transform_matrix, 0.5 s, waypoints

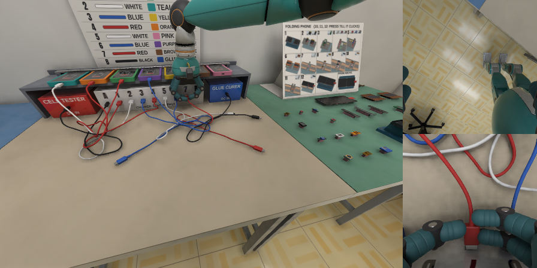R 535 -366 37, 4 -1 -100, 50 86 1, 7, tips 0 -12 129, 12 10 129, -12 15 131. L 345 331 490, 0 0 -100, 0 -100 0, 126, tips 0 75 145, 12 -74 147, -12 -74 147. Base. Head -46 39. Camera 167 -61 256, 54 -56 -63, -72 -70 0
right matrix: -0.864 0.502 0.038 0.535 0.502 0.865 -0.013 -0.366 -0.039 0.008 -0.999 0.037; gripper: 0.007; thumb: 0.000 -0.012 0.129; index: 0.012 0.010 0.129; middle: -0.012 0.015 0.131
left matrix: 1.000 0.000 0.000 0.345 0.000 -1.000 0.001 0.331 0.000 -0.001 -1.000 0.490; gripper: 0.126; thumb: 0.000 0.075 0.145; index: 0.012 -0.074 0.147; middle: -0.012 -0.074 0.147
base: 0.000 0.000 0.000
head: -0.800 0.682

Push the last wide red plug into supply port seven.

right matrix: -0.863 0.503 0.039 0.546 0.503 0.864 -0.015 -0.374 -0.041 0.007 -0.999 0.037; gripper: 0.000; thumb: 0.000 0.002 0.119; index: 0.012 -0.001 0.123; middle: -0.012 -0.001 0.123
left matrix: 1.000 0.000 0.000 0.346 0.000 -1.000 0.001 0.331 0.000 -0.001 -1.000 0.490
head: -0.798 0.682
